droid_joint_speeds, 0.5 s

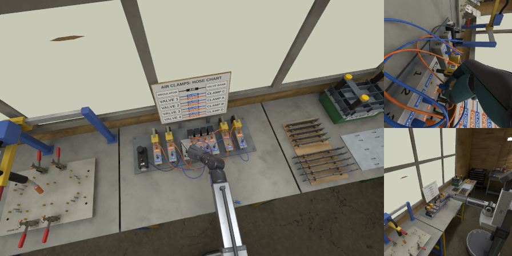R joints 4 88 227 44 -46 -116, 913 27 106, 71 -17 -68, 23 97 0, 0, tips 16 39 122, 16 63 122, 7 33 74, -8 30 67, -17 30 59. Torso joints 633. Base. Camera 496 102 1165, 47 -7 -88, -19 -98 -2

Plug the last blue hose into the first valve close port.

[0.00, -0.02, -0.004, 0.04, 0.03, -0.04, 1.00, 0.000, 0.000, 0.000, 0.000, 0.000, 0.000, 0.000, 0.000, 0.000, 0.000, 0.000, 0.000, 0.000, 0.000, 0.000, 0.000, 0.000, 0.000, 0.000]
